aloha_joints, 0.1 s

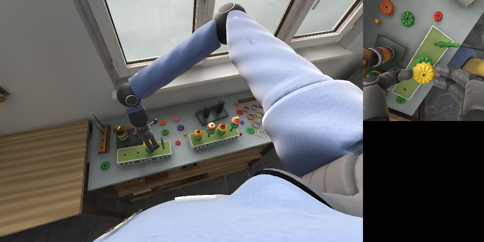R joints 88 13 -115 116 -68 -13 -14, 539 59 896, 0 1 -100, -91 -42 -1, 44, tips 0 -34 158, 15 33 160, -15 32 160. Torso joints 847. Base. Head -15 55. Camera 127 -22 1652, 55 -15 -82, -26 -97 0
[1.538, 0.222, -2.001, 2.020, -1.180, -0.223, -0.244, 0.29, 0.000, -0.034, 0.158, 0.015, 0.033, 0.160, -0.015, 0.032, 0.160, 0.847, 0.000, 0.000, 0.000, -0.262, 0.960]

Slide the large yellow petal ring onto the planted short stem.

[1.538, 0.222, -2.001, 2.020, -1.180, -0.223, -0.244, 0.19, 0.000, -0.032, 0.157, 0.015, 0.030, 0.160, -0.015, 0.030, 0.160, 0.847, 0.000, 0.000, 0.000, -0.260, 0.959]
